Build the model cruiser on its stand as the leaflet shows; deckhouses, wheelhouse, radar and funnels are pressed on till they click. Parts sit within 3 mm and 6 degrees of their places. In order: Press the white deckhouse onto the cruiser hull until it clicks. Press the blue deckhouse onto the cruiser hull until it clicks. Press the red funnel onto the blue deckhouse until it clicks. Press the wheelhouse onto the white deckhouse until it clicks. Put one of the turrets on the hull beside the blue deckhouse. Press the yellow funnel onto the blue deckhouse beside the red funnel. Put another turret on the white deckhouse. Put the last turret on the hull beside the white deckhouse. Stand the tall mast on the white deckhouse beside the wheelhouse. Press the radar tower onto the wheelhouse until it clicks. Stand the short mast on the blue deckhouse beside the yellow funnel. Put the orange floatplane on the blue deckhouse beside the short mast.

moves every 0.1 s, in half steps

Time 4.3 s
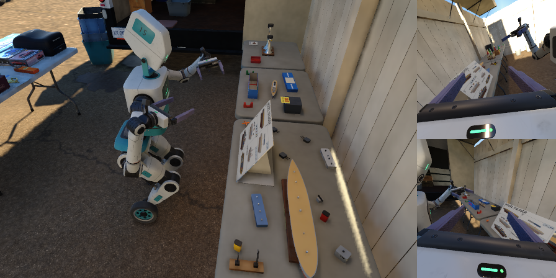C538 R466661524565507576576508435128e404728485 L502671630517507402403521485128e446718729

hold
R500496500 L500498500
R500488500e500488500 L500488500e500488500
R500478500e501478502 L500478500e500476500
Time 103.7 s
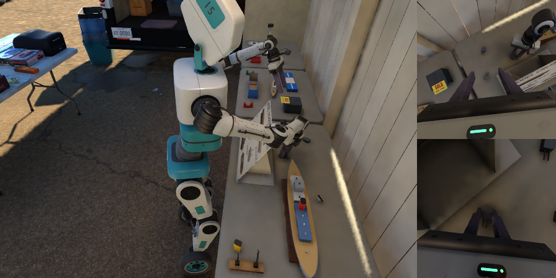C538 R603754539487597519583500556032e565667471 L603678595536591480453500412070e521654638

Re488524504
Re486526505
Re486524505
R500500497
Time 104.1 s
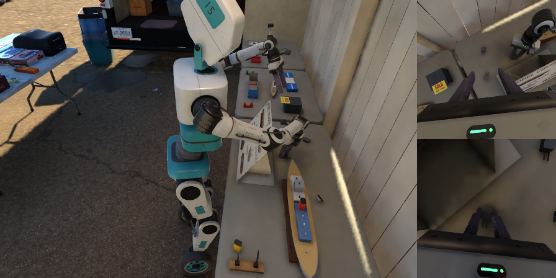C538 R603754539487597519583500556032e562673472 L603678595536591480453500412070e521654638

hold
hold
hold
R500484500
R500464500
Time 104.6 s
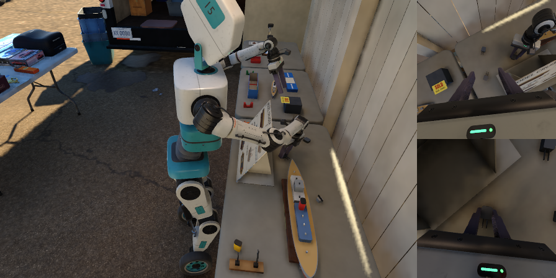C538 R603754539487597518583500556032e563673471 L603678595536591480453500412070e521654638

R501436502
R501410502e515478481
R500396500498504501500
R500392500500506503500
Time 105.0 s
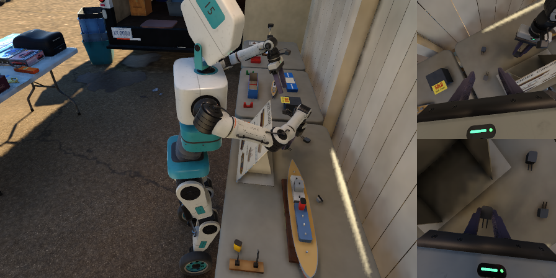C538 R603735539488598519584500555032e566668467 L603678595536591480453500412070e521654638

R500390500501508502500
R499390498500508500500
R499394488498508501500
R498398474500508503500
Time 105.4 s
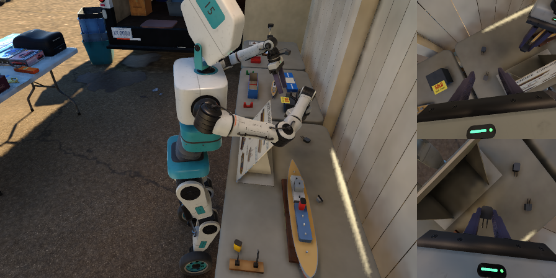C538 R603713539489597519586500550032e570658463 L603678595536591480453500412070e521654638

R495412448500506500500
R494426424500506500500
R493446409500508503500e503470409
R491464401500508503500e497464398
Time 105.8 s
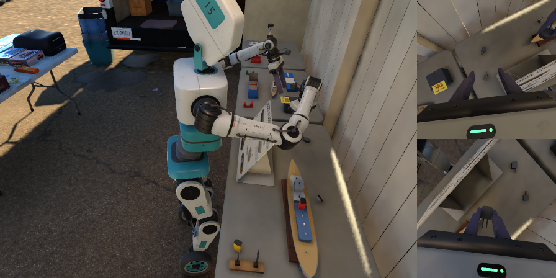C538 R602694523491597520589499545032e572652448 L603678595536591480453500412070e521654638

R489478395498508501500e486478397
R488488390498508501500e476478394
R490496389500506503500
R490498389500506503500
